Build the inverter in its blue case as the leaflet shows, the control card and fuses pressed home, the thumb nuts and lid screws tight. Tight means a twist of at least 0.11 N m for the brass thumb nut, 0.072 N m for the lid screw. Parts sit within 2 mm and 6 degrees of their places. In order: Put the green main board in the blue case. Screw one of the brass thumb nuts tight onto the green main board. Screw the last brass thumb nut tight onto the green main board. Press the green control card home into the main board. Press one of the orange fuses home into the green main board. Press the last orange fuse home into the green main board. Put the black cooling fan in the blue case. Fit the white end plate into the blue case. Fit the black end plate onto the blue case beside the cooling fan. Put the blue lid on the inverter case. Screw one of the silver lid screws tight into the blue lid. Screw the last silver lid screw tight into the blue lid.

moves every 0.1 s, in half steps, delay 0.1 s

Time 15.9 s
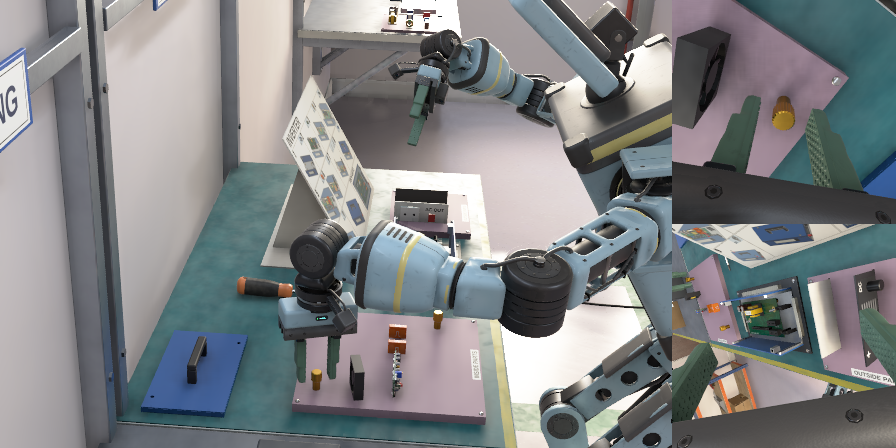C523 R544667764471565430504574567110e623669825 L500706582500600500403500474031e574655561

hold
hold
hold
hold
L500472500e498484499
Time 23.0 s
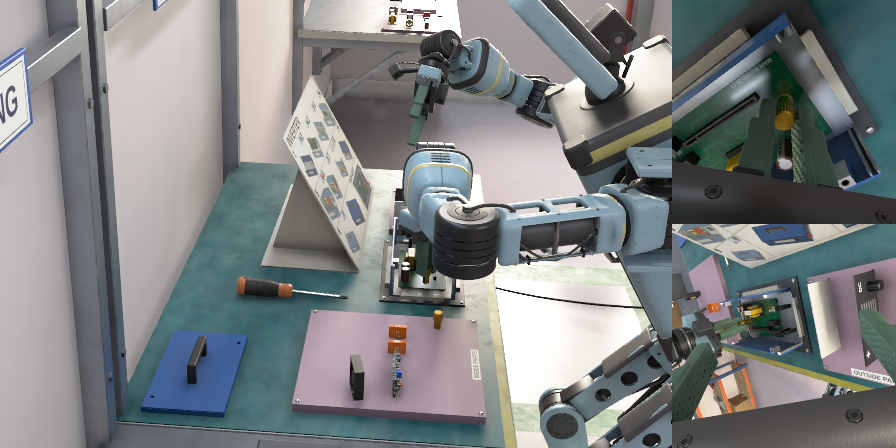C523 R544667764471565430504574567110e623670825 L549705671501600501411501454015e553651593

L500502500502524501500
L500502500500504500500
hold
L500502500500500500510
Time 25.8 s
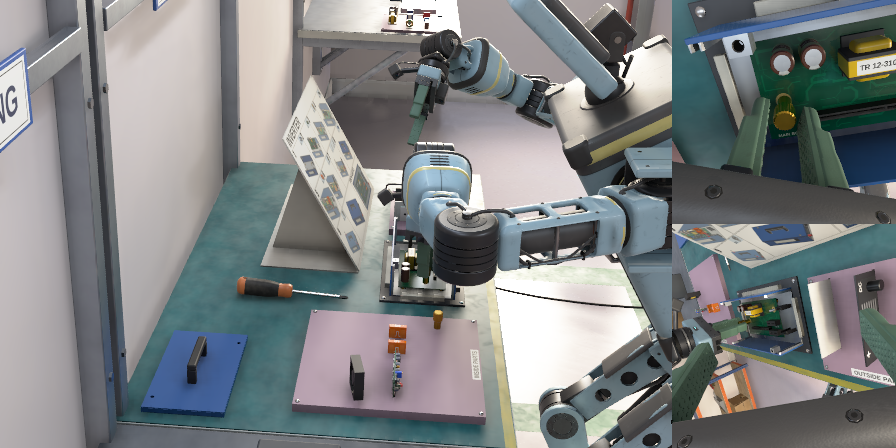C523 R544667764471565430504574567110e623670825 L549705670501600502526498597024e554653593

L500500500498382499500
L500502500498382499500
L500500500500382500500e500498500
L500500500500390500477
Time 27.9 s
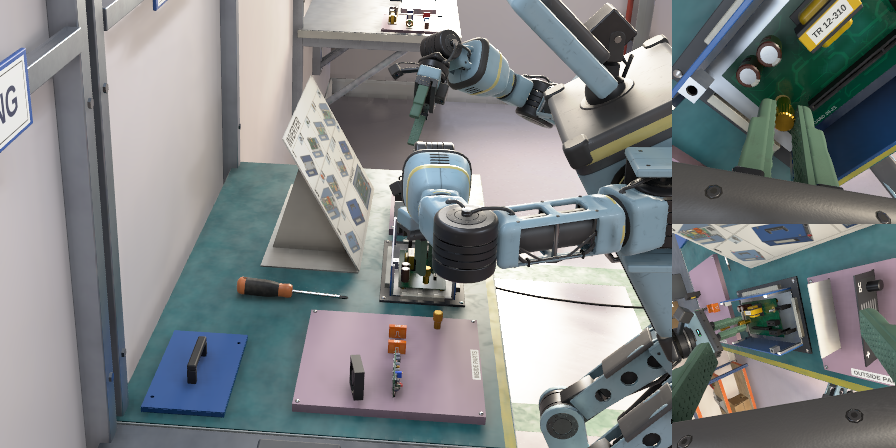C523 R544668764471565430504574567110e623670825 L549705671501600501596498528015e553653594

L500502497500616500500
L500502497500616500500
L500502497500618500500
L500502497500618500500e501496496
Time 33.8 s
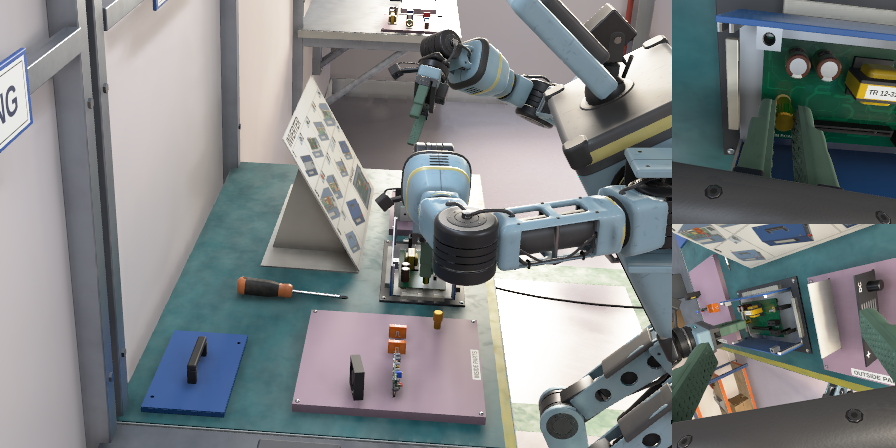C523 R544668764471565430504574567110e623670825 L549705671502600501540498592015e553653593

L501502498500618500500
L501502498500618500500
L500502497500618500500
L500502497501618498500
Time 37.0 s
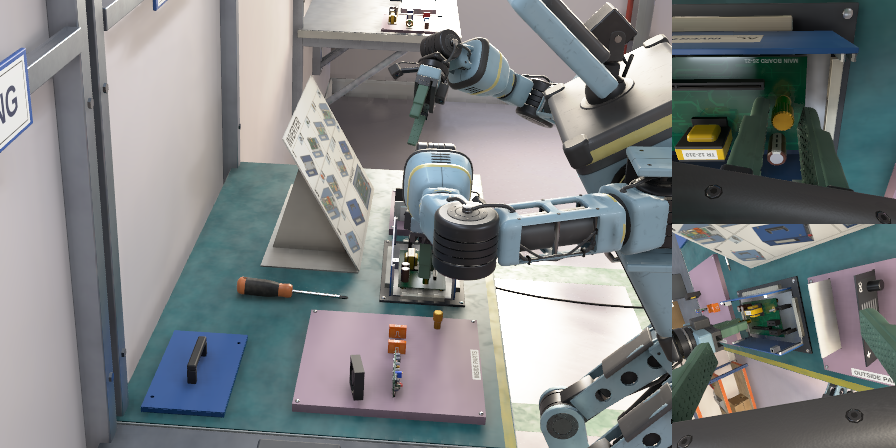C523 R544667764471565430504574567110e623669825 L549705670501600501492501400024e553652593

L500500500500382500500e500498497
L500500500500384500500
L500500500500382500500
L500500500500382500500
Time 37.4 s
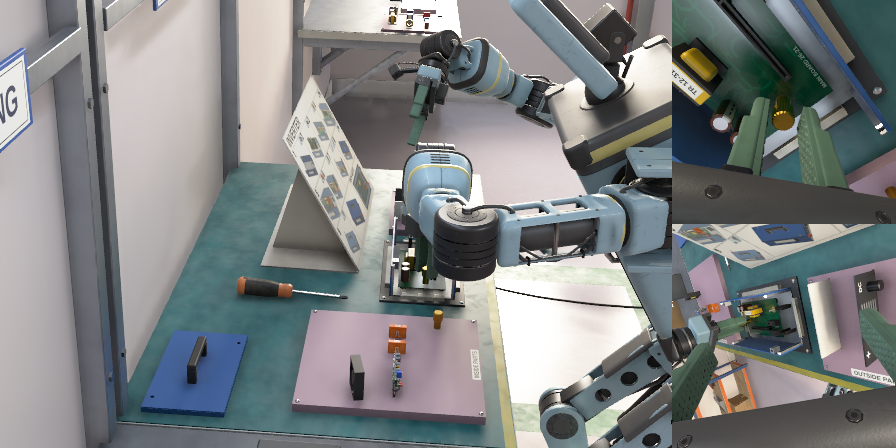C523 R544667764471565430504574567110e623670825 L549705670501600501571500430024e553652593

L500500500500382500500e500498500
L500500500500382500500
L500500500500382500500
L500500500500384500500
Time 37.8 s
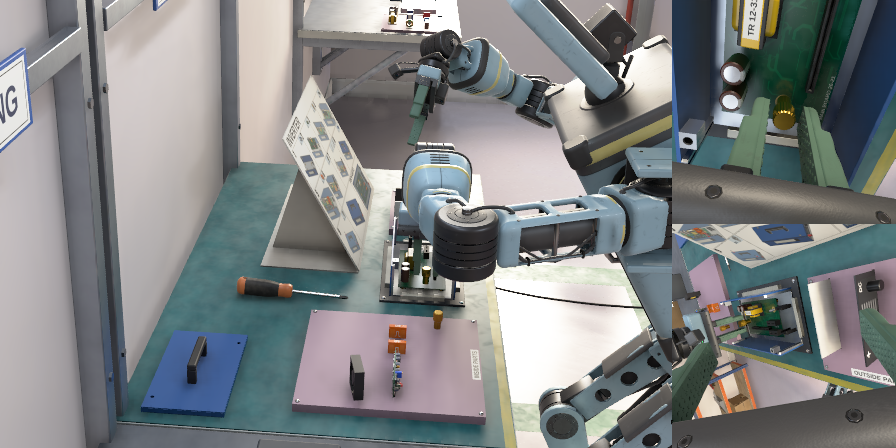C523 R544667764471565430504574567110e623670825 L549705670501600501599499511024e553652593

L500500500500384500500e501500496
L500500500500382500500
L500500500500382500500
L500500500500382500500
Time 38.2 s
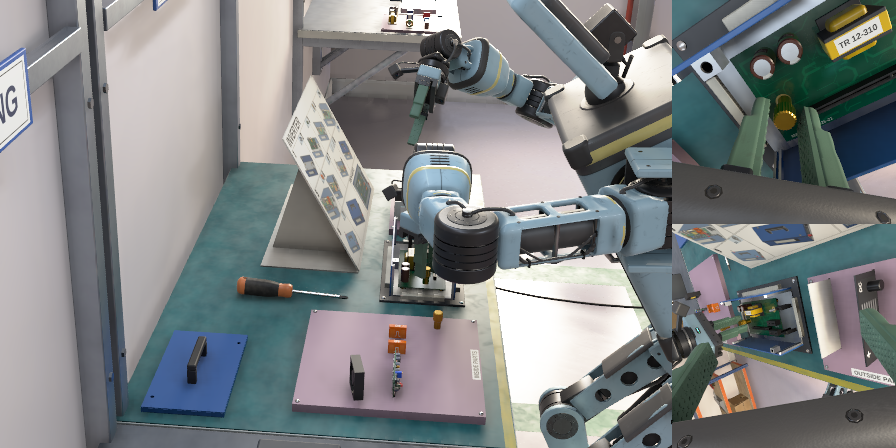C523 R544667764471565430504574567110e623670825 L549705670501600501556498583024e554653593

L500500500501382498500e500498503
L500500500501382498500
L500500500498384499500
L500500500498384499500
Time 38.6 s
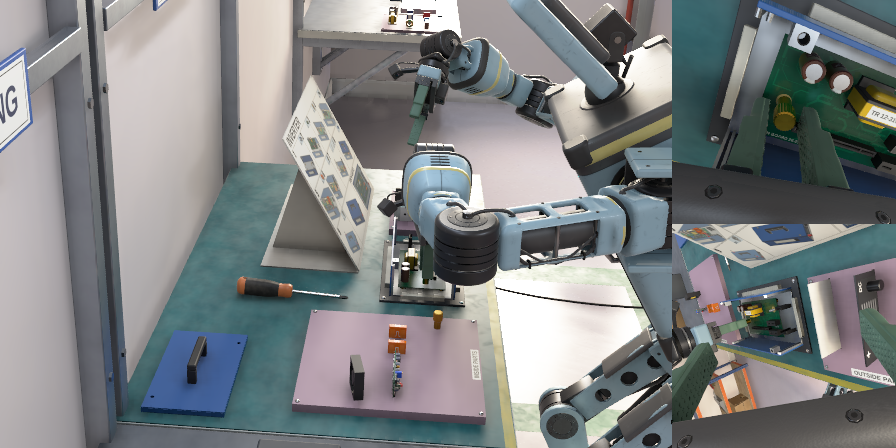C523 R544667764471565430504574567110e623670825 L549705670501600502471498596024e554653593

L500500500500390500477
L500500500500430500500
hold
hold
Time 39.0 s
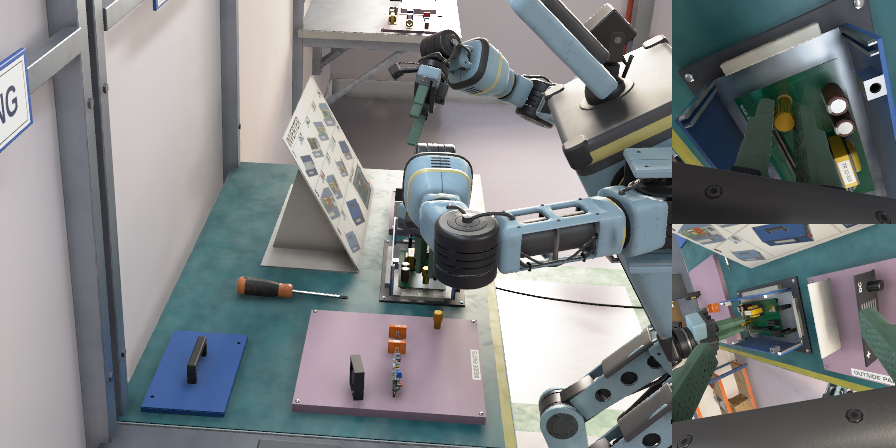C523 R544667764471565430504574567110e623670825 L549705670501600502420499560015e554654593

L500500500500500500500
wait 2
L500502500500550500500e499492504
L500502500500598500500
L500502500500616500500
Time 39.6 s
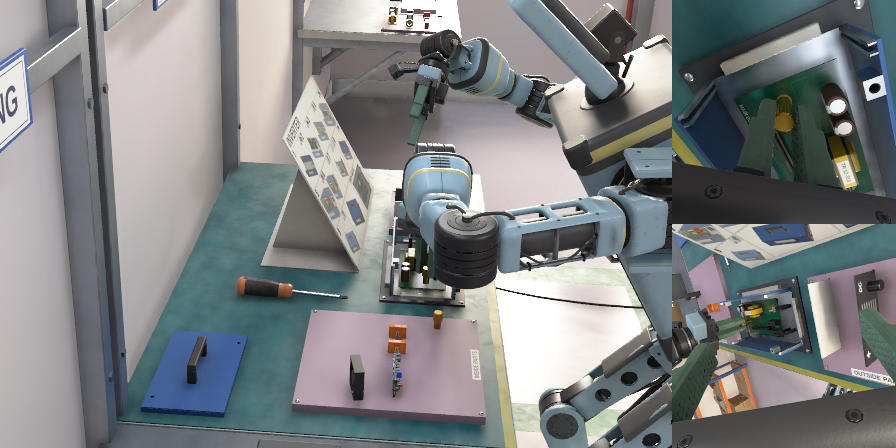C523 R544667764471565430504574567110e623670825 L549705670501600502437499578015e554653593

L500502500500616500500
L500502500500618500500
L501502498502618501500e500494500
L501502498502616501500
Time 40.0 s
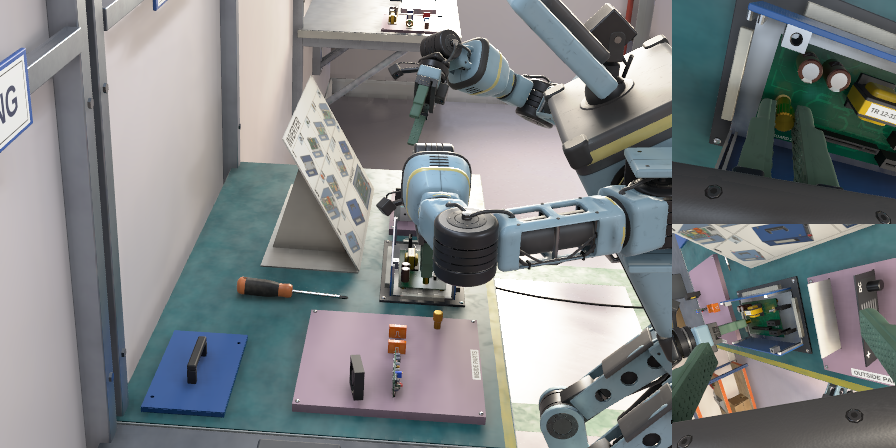C523 R544668764471565430504574567110e623670825 L548705671502600501519498598015e554653593

L501502498500618500500
L501502498500618500500
L501502498500618500500e500496500
L500502497500618500500
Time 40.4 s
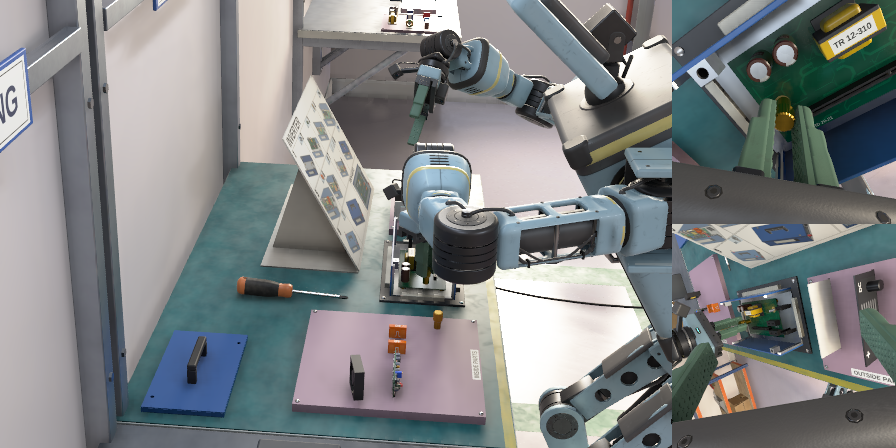C523 R544667764471565430504574567110e623670825 L549705671502600501588498548015e553652593

L500502497500618500500
L500502497500618500500
L500502497500618500500
L500502497500616500500e500492500
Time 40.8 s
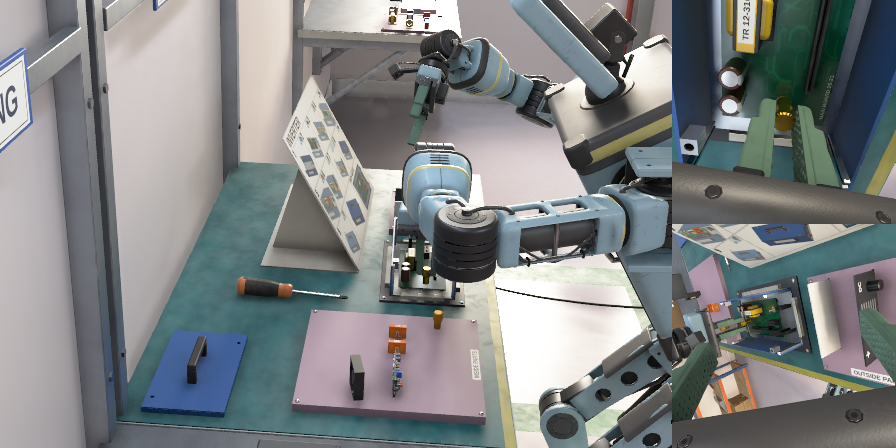C523 R544668764471565430504574567110e623670825 L549705671501600501593499463015e553652594

L500502497500616500500
L497502497500618500500
L497502497500618500500
L497502497500618500500
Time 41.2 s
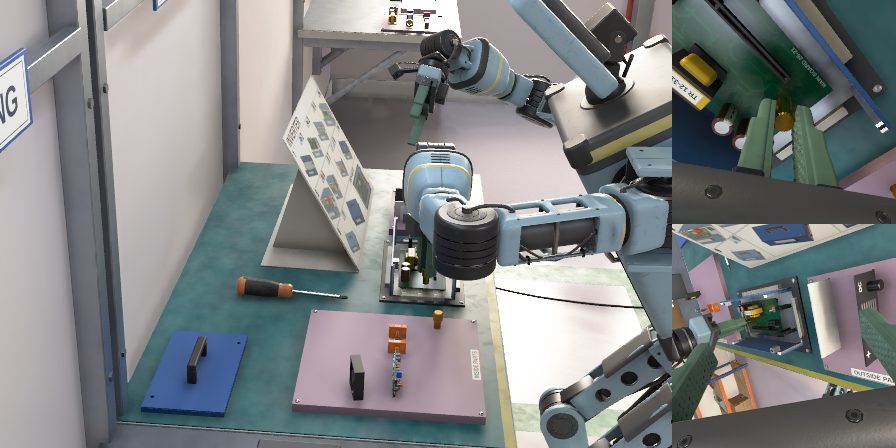C523 R544667764471565430504574567110e623670825 L549705671501600500531500405015e553652594

L498502499500618500500e500494500
L498502499500616500500
L498502499500616500500
L498502499502618501500
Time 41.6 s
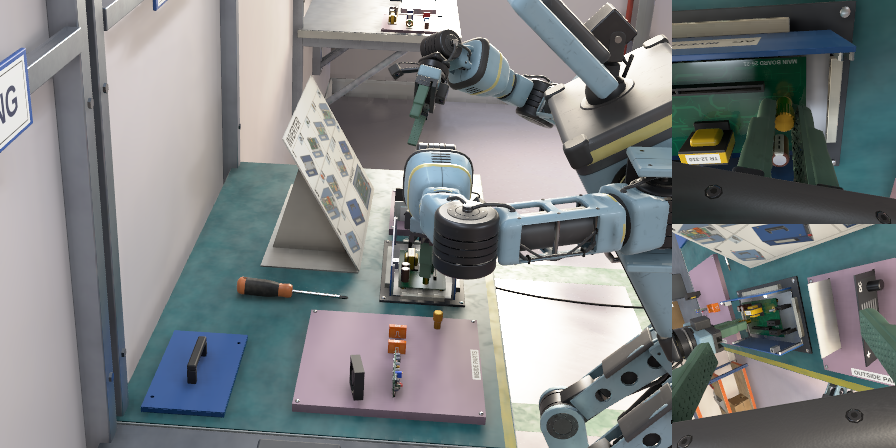C523 R544667764471565430504574567110e623670825 L549705670500600501447501415015e553651593

L497502500502610501500
L497502500500570500500
hold
hold
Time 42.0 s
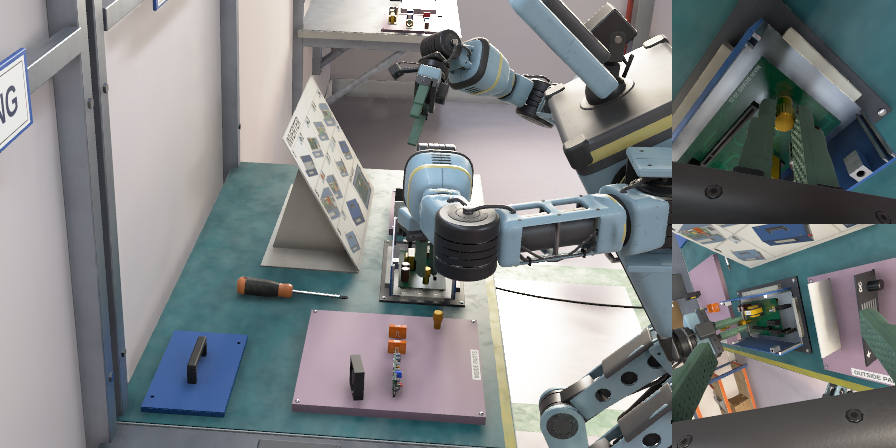C523 R544667764471565430504574567110e623670825 L549705670500600501407501464015e554651593

hold
L500502500500500500510
L500502500500500500509
hold
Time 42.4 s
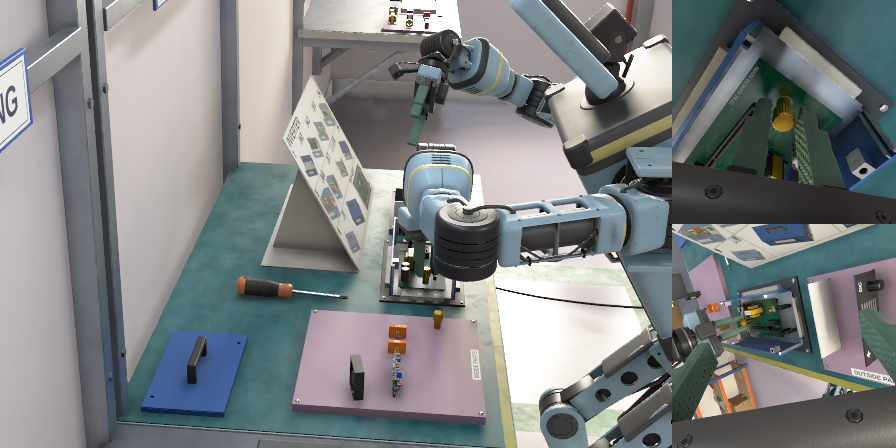C523 R544667764471565430504574567110e623670825 L549705670500600501407501464024e554651593

hold
L500498500500472500500e500492500
L500498500500426500500
L500498500500394500500
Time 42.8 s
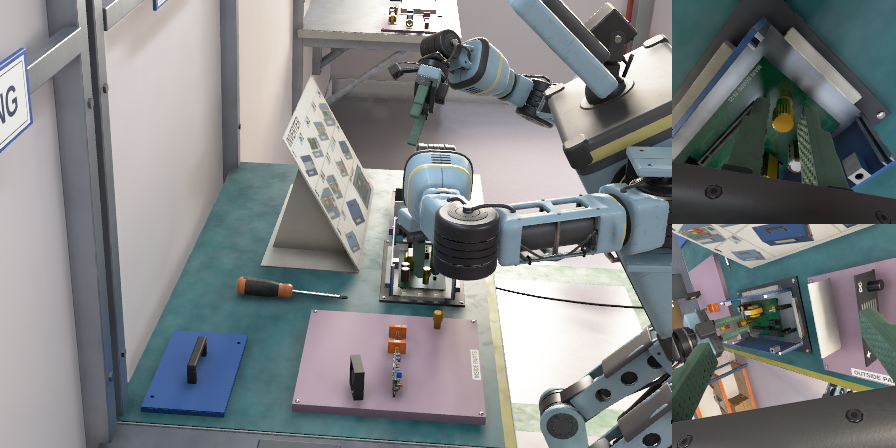C523 R544667764471565430504574567110e623669825 L549705670500600501419501442024e554651593

L500500500500384500500
L500500500500384500500e499498502
L500500500500382500500
L500500500500382500500
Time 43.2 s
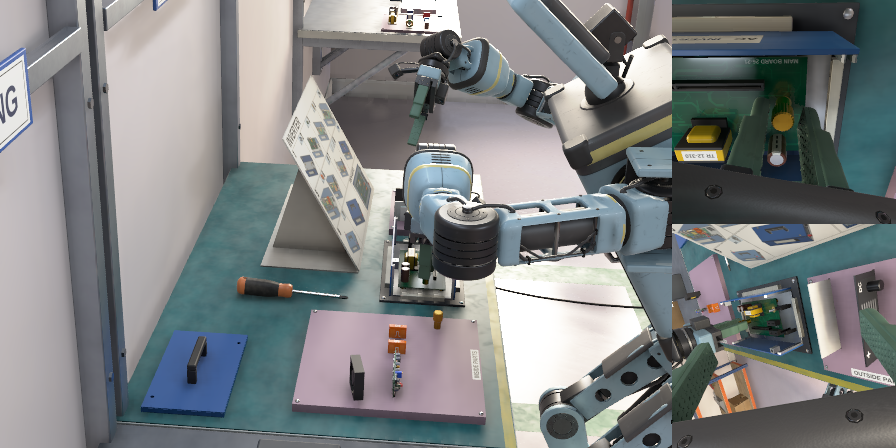C523 R544668764471565430504574567110e623670825 L549705670500600501492501400024e553651593

L500500500500382500500
L500500500500382500500
L500500500500384500500e500498500
L500500500500384500500
